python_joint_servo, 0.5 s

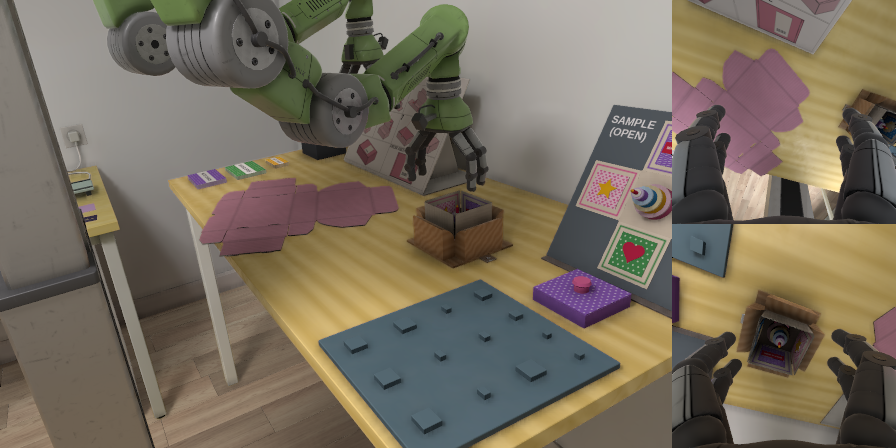R joints -19 19 21 68 128 138 36, 551 -38 151, 1 1 -100, -35 94 1, 108, tips 18 -62 147, 18 62 147, -18 61 147, -18 -61 147. L joints 9 9 67 35 125 142 -136, 576 272 249, 0 0 -100, 31 -95 0, 126, tips 18 74 147, 18 -74 147, -18 -74 147, -18 74 147. Torso joints 819. Base. Camera -49 -779 476, 40 83 -39, 87 -48 -10
right.servo_j([-0.324, 0.334, 0.370, 1.190, 2.233, 2.408, 0.625])
right.gripper.move(0.108)
right.move_thumb(0.018, -0.062, 0.147)
right.move_index(0.018, 0.062, 0.147)
right.move_middle(-0.018, 0.061, 0.147)
right.move_ring(-0.018, -0.061, 0.147)
left.servo_j([0.149, 0.156, 1.161, 0.603, 2.177, 2.472, -2.370])
left.gripper.move(0.126)
left.move_thumb(0.018, 0.074, 0.147)
left.move_index(0.018, -0.074, 0.147)
left.move_middle(-0.018, -0.074, 0.147)
left.move_ring(-0.018, 0.074, 0.147)
torso.move(0.819)
base.move(0.000, 0.000, 0.000)

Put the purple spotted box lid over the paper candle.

right.servo_j([-0.329, 0.359, 0.330, 1.206, 2.212, 2.424, 0.947])
right.move_middle(-0.018, 0.062, 0.147)
right.move_ring(-0.018, -0.062, 0.147)
